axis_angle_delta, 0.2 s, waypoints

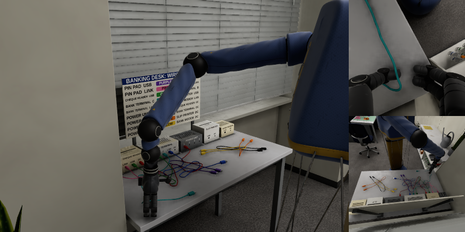R 667 251 5, 4 3 -100, -51 86 0, 25, tips 0 -25 159, 15 23 160, -15 23 160. Camera 118 1081 721, 44 -85 -29, -89 -45 -2

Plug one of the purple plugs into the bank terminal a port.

position: 0.0 0.0 1.4; gripper: 2.5; thumb: 0.0 0.0 0.0; index: 0.0 0.0 0.0; middle: 0.0 0.0 0.0
